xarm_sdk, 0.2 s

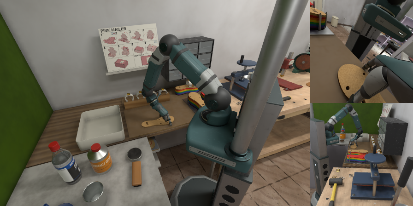R 372 -80 923, -9 -19 -98, -91 42 0, 69, tips 15 -11 123, 15 104 124, 6 43 74. Base. Camera 1 631 1581, 45 -71 -54, -87 -50 -6
arm.set_servo_cartesian([371.9, -79.5, 923.3, 179.9, -11.9, -115.1])
arm.set_gripper_position(615)
arm.move_thumb(14.8, -10.8, 123.4)
arm.move_index(14.9, 103.9, 124.3)
arm.move_middle(6.5, 43.4, 73.8)
base.move(0.0, 0.0, 0.0)

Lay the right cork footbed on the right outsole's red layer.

arm.set_servo_cartesian([372.0, -79.5, 920.2, 180.1, -11.9, -115.0])
arm.set_gripper_position(614)
arm.move_thumb(14.8, -10.9, 124.0)
arm.move_index(14.9, 104.0, 124.3)
arm.move_middle(6.5, 43.3, 73.8)
